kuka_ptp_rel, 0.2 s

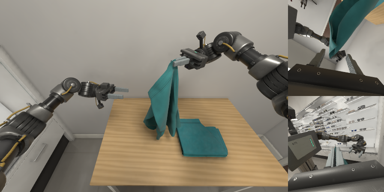R joints 92 30 -76 61 -67 83 -143, 562 -124 571, -47 89 0, 89 47 0, 4. L joints 59 33 -49 74 -60 54 51, 568 103 405, -19 -98 5, 95 -20 -25, 67. Torso joints 875. Base. Head 0 42. Camera 135 0 777, 74 0 -67, 0 -100 0

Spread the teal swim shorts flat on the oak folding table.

R: PTP_REL {A1 0.10, A2 0.03, A3 -0.36, A4 -0.13, A5 0.19, A6 0.30, A7 -0.04}
R: GRIP(0.0)
L: PTP_REL {A1 1.48, A2 -3.06, A3 -1.63, A4 -3.00, A5 -2.10, A6 2.26, A7 2.81}
L: GRIP(64.1)
